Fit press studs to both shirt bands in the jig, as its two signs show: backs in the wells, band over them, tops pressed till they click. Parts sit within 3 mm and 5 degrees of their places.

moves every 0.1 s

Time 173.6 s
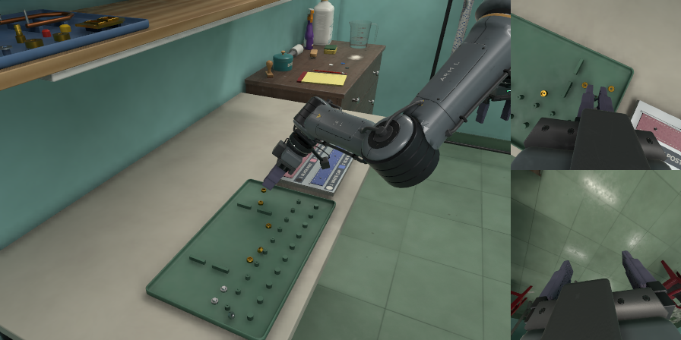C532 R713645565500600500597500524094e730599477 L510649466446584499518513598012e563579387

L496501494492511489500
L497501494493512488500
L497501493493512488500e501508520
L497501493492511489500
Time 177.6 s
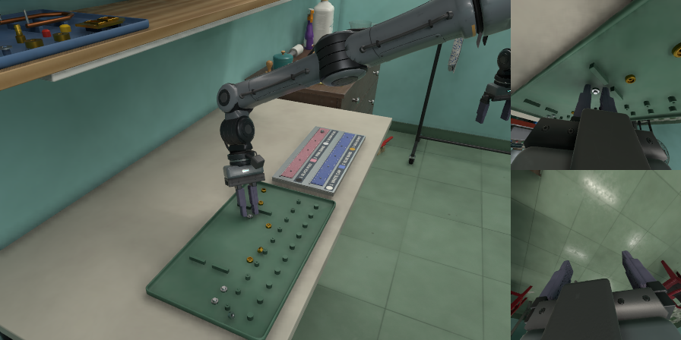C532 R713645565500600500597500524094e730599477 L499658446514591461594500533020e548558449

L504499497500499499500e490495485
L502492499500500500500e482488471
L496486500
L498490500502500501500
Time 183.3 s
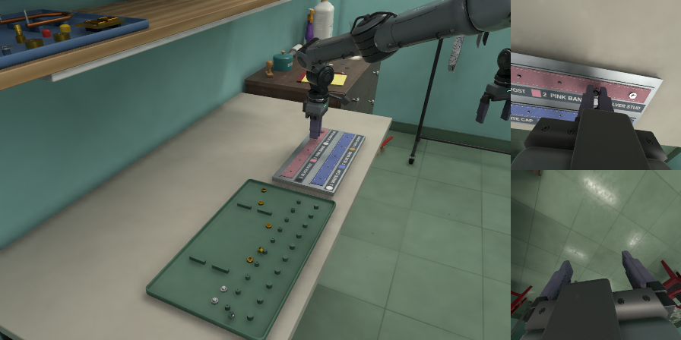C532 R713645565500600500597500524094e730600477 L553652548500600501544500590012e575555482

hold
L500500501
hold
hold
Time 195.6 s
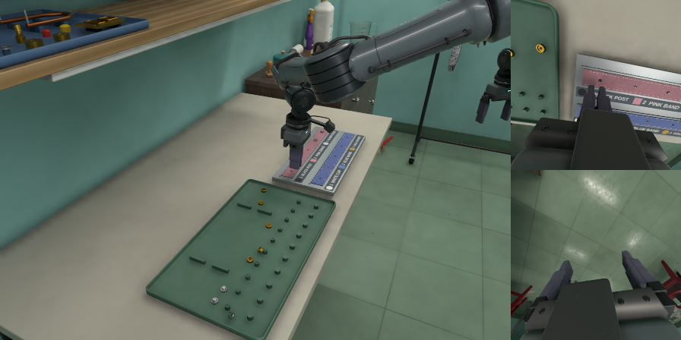C532 R713645565500600500597500524094e730600477 L531650492499600501543499590008e541558425

L480501452
L480501452500500500504
L479500453
L478500453
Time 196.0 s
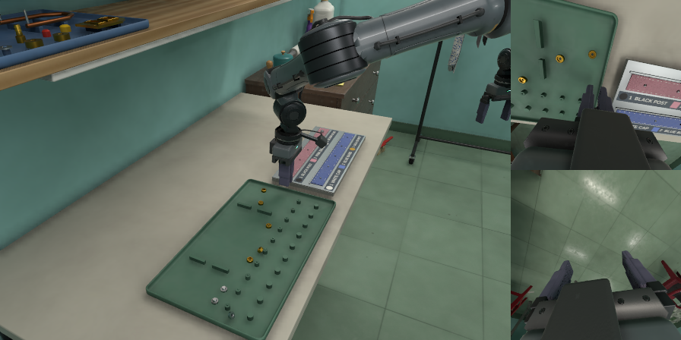C532 R713645565500600500597500524094e730599477 L523651470499600501543500590012e536546409

L478500453
L479500452
L479500452
L479500452500500500504
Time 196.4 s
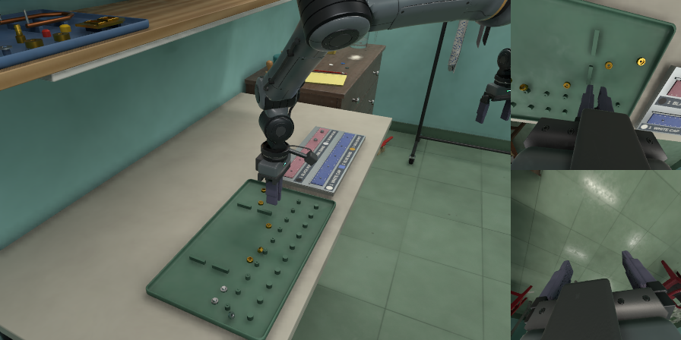C532 R713645565500600500597500524094e730599477 L514651449499600501543500590012e533528402

L479500452
L479500452500500500506
L479501453
L479501452500500500503
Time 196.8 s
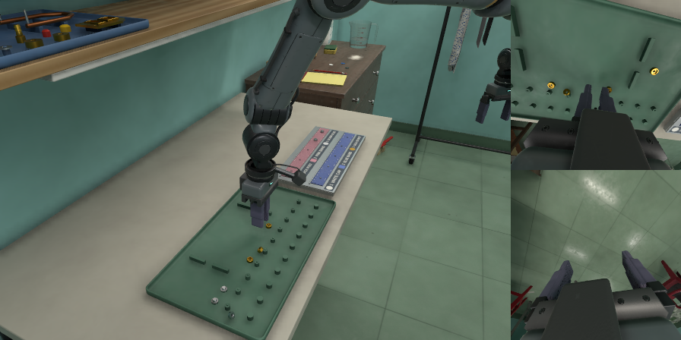C532 R713645565500600500597500524094e730599477 L505651427499600501543500590019e533515402

L479500452
L479500453
L479500452
L479501452500500500503
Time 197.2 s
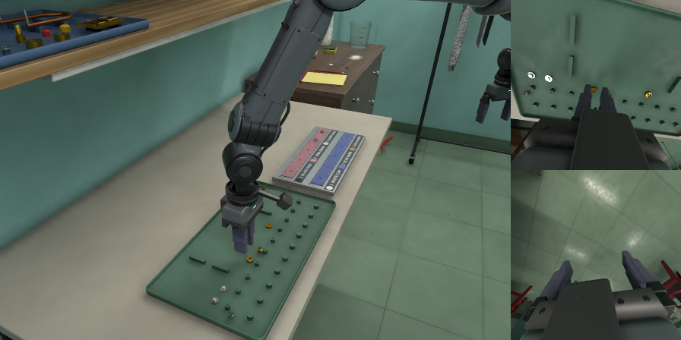C532 R713645565500600500597500524094e730599477 L496651406500600501544500590022e533513402

L480502454
L481503458
L485505467
L490506477
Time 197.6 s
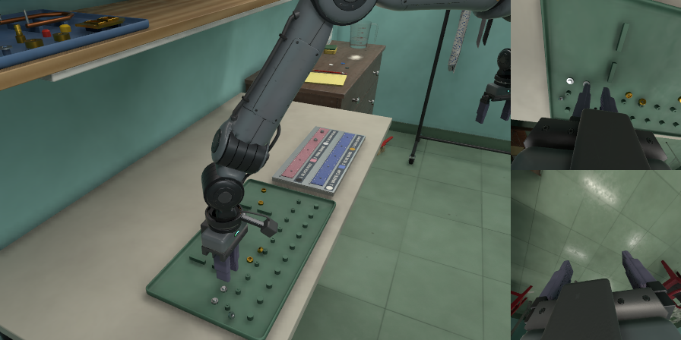C532 R713645565500600500597500524094e730599477 L489653389500600501544499590022e533519399

L495506486
L497504493
hold
hold
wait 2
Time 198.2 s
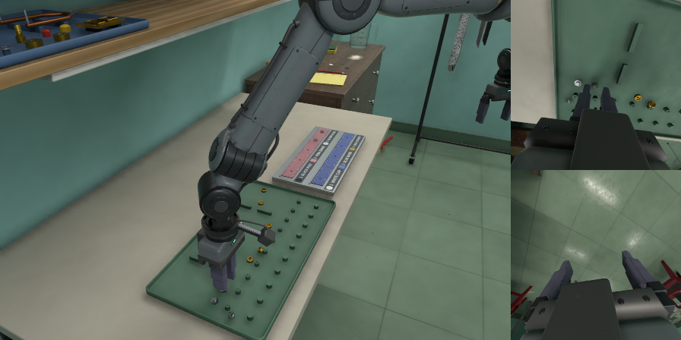C532 R713645565500600500597500524094e730599477 L488654386500600501543500590022e534522398

L499504500
L498509499
L499511499
L500509500
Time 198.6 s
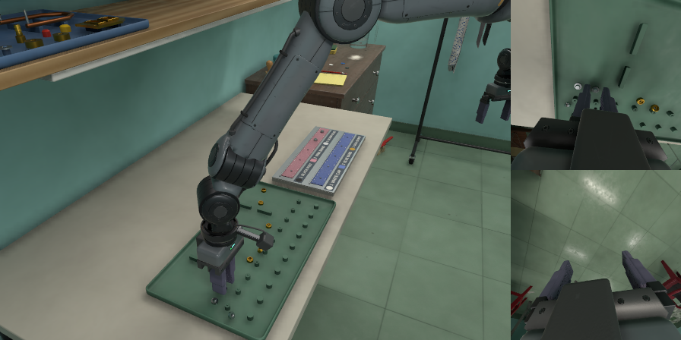C532 R713645565500600500597500524094e730599477 L487657385500600501543500590022e534525397

L500507501
L500505500
hold
hold
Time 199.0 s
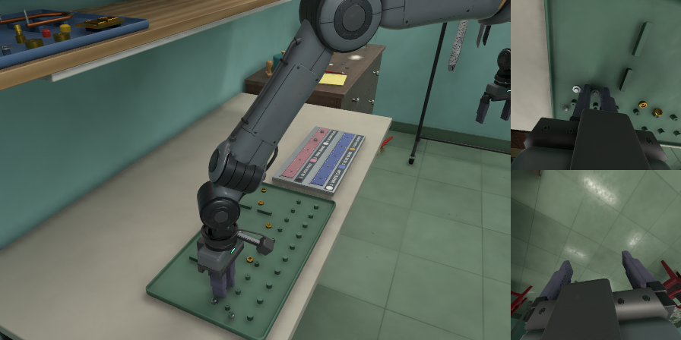C532 R713645565500600500597500524094e730599477 L487659386500600501543500590022e534527397

L500500500500500500486
hold
L500500500
hold
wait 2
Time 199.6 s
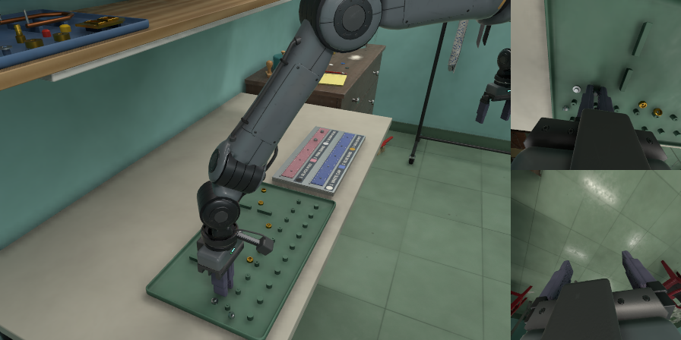C532 R713645565500600500597500524094e730599477 L487659386500600501543500590012e534527397

hold
hold
L500491500500500500495
L501482502
L504480512
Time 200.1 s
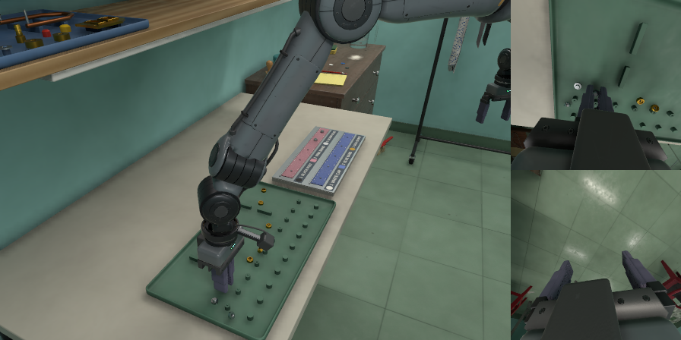C532 R713645565500600500597500524094e730599477 L487655386499600501543500590012e534523398

L510485525
L516492538
L520498546
L521500550
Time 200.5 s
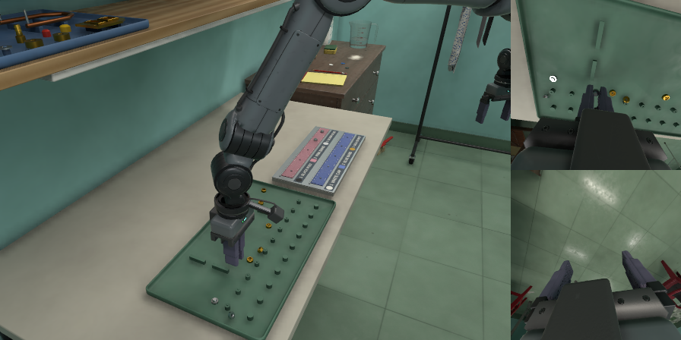C532 R713645565500600500597500524094e730599477 L493651401499600501543500590012e533515401

L521500550
L521499549
L522500549
L521500550
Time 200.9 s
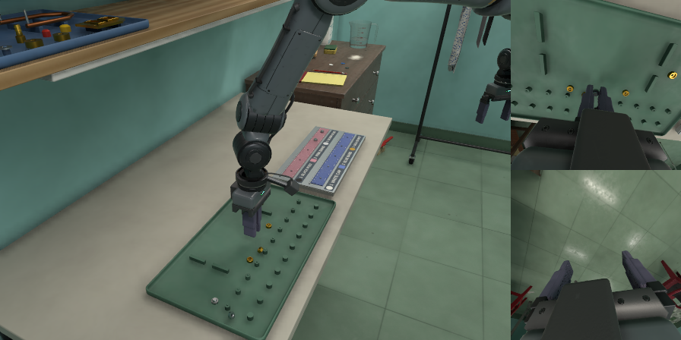C532 R713645565500600500597500524094e730599477 L502651424499600501543500590012e533515402

L521500550
L521500549
L522500549
L521500550
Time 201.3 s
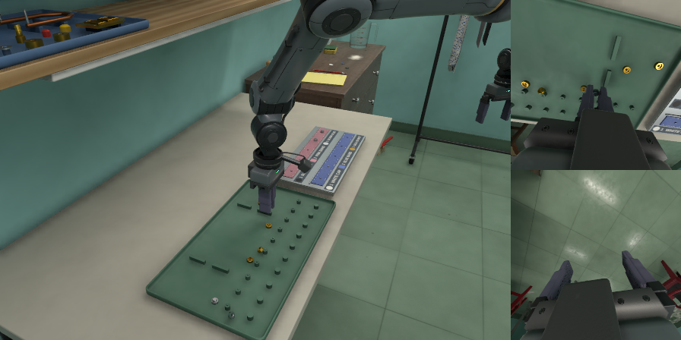C532 R713645565500600500597500524094e730599477 L511651446500600501544499590012e533524402

L521500550
L521500549
L522500549
L521500549
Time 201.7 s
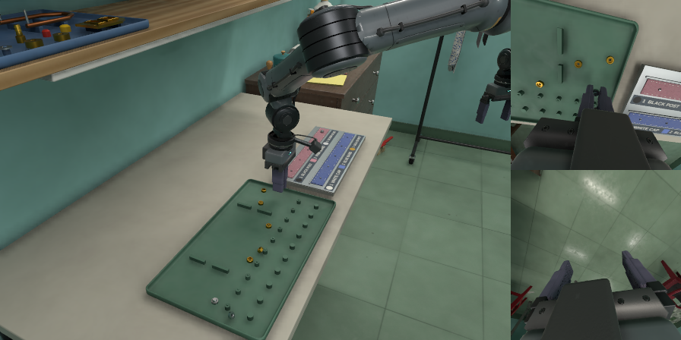C532 R713645565500600500597500524094e730599477 L520651468500600501543499590012e535542407

L521500550
L521500550
L522500550
L521500549
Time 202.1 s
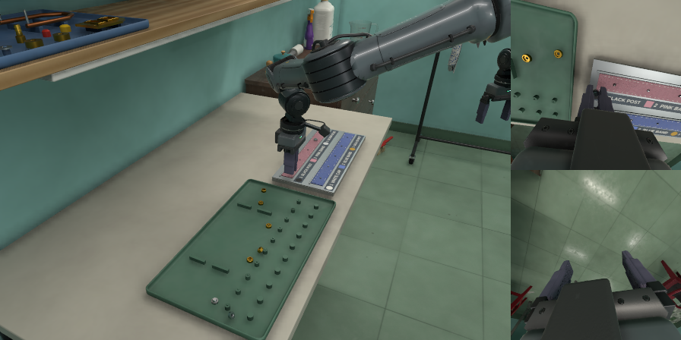C532 R713645565500600500597500524094e730599477 L529651491500600501544499590012e540557422

L521500549
L521500550
L521500550
L521501548
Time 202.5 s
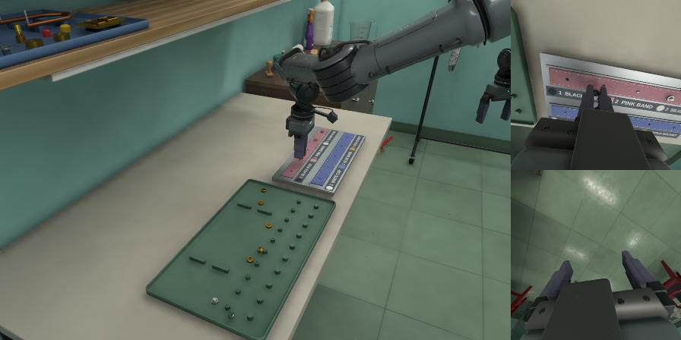C532 R713645565500600500597500524094e730599477 L538651513500600501544500590012e548564443

L519501545
L515503536
L511504525
L506504514
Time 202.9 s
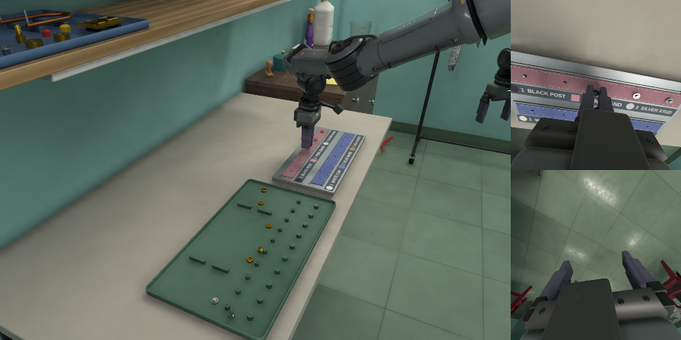C532 R713645566500600500597500524094e730599477 L545652529500600501544500590012e557563460

L503503507
L501501503
hold
hold
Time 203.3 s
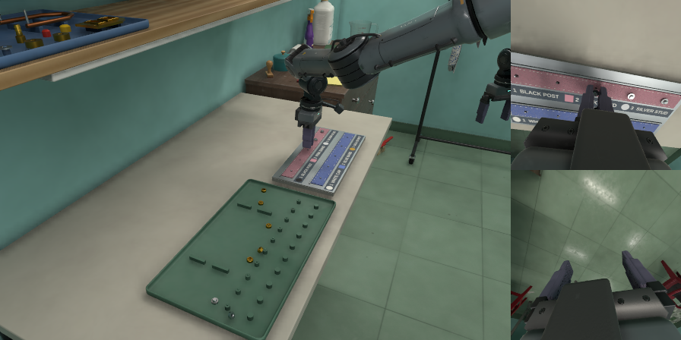C532 R713645565500600500597500524094e730599477 L546652531499600501544500590012e558563462

L500504499
L501508499
L501507500
L500505500500500500510
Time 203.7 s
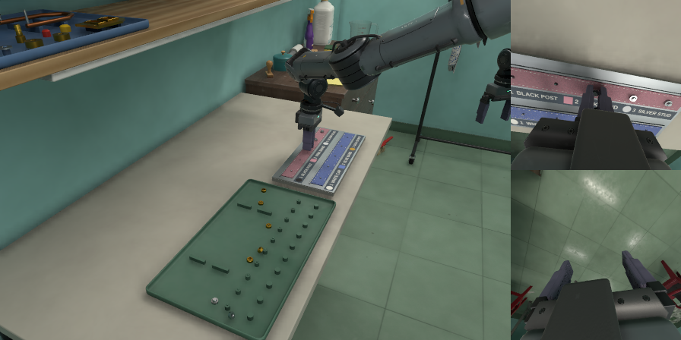C532 R713645565500600500597500524094e730599477 L546655531500600501544500590012e559564462

L500502500500500500506
L500501500
hold
hold
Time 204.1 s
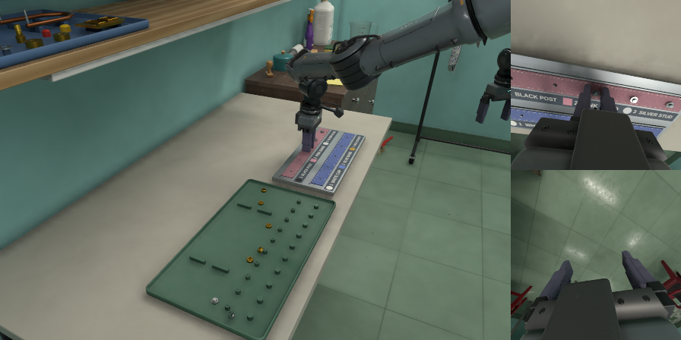C532 R713645565500600500597500524094e730599477 L546656531500600501544500590018e560564462

hold
hold
hold
L500496500
L500492500
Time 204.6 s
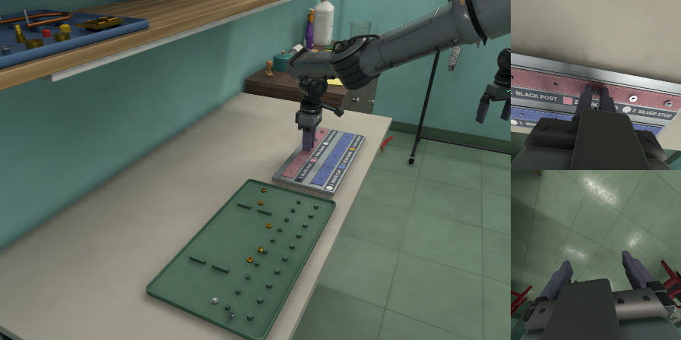C532 R713645565500600500597500524094e730599477 L546654531500600501544500590018e559564462

L500493500
L500496500
L501498500
hold
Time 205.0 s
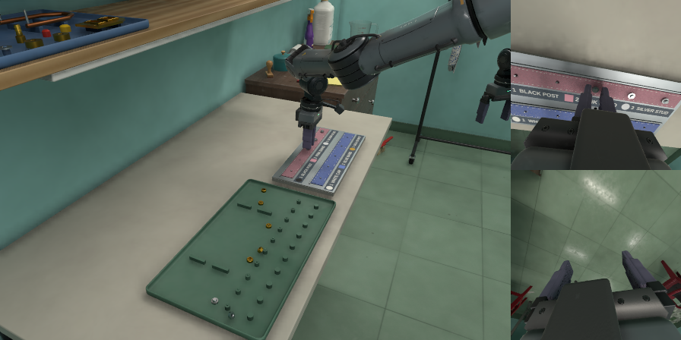C532 R713645565500600500597500524094e730599477 L546652531500600501544500590018e559563462

hold
L500500500500500500482
hold
hold
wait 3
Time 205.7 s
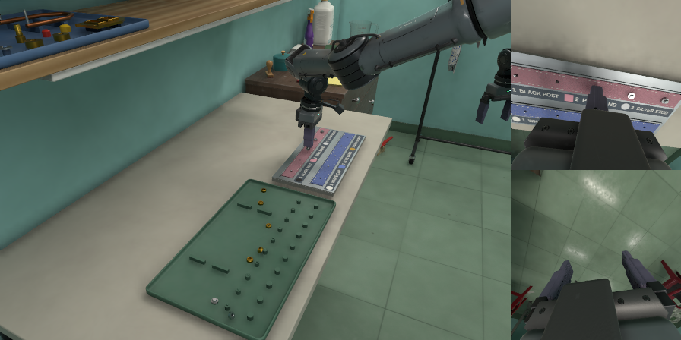C532 R713645565500600500597500524094e730599477 L546652531500600501544500590000e559563462

L500501500
L500504500
L500507500
L501508499
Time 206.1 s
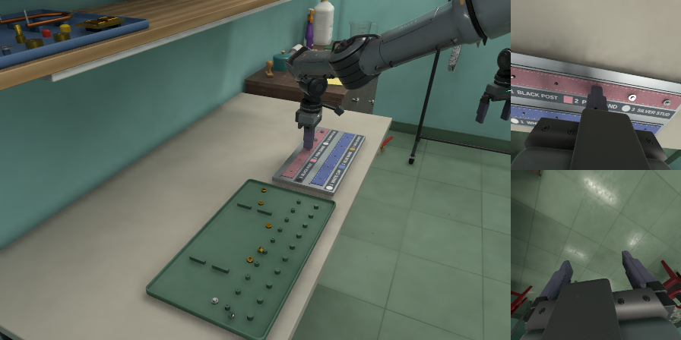C532 R712645565500600500597500524094e730599477 L546654531500600501543499590000e559564462

L501509499
L501512498
L501514498
L501515498
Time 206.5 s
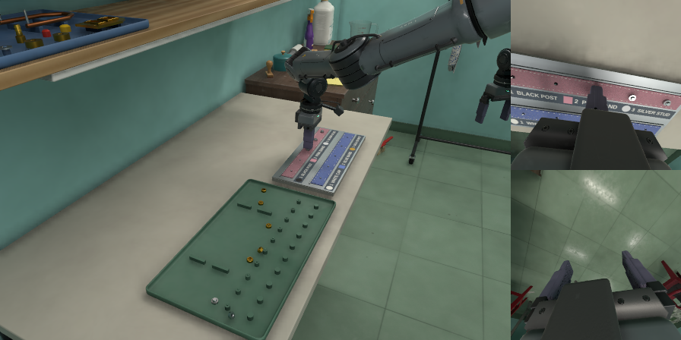C532 R712645565500600500597500524094e730599477 L546654531500600501544499590000e559564462

hold
hold
L501506498
L500497496
L496491485
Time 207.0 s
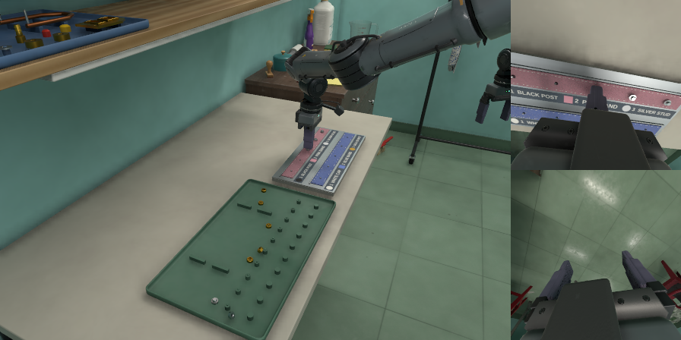C532 R713645565500600500597500524094e730600477 L546654531500600500544500590000e559564461

L489488473500500500510
L481493461500500500506
L479498455500500500507e474496456
L479500452e474488455
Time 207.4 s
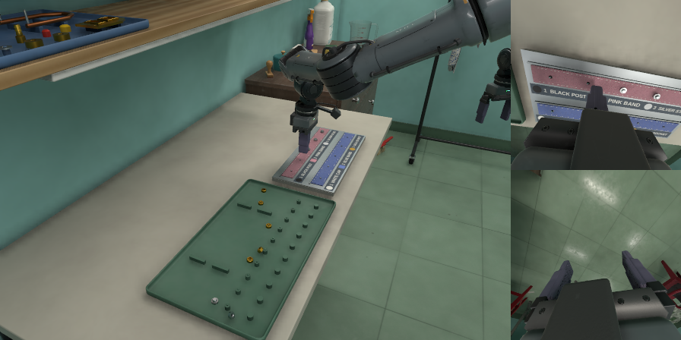C532 R713645565500600500597500524094e730600477 L539650515499600501543500590000e549564445

L479500452500500500508e475483456
L479501452
L480501452500500499507
L479500452
